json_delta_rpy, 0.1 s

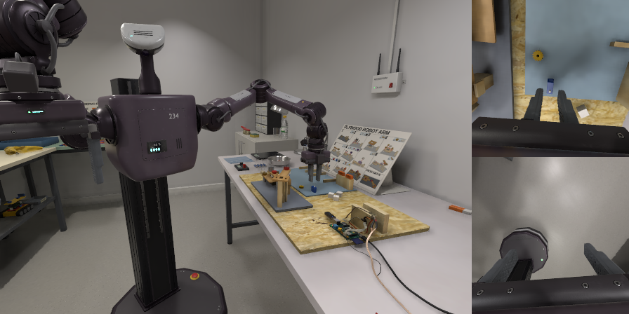R 425 -323 298, 0 0 -100, 0 -100 0, 110. L 375 546 80, 0 1 -100, 50 87 0, 24. Base. Camera 847 -339 410, -72 66 -23, 68 73 -3

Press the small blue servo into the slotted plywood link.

{"left": {"position": {"x": 0.2, "y": 0.1, "z": -9.2}}}
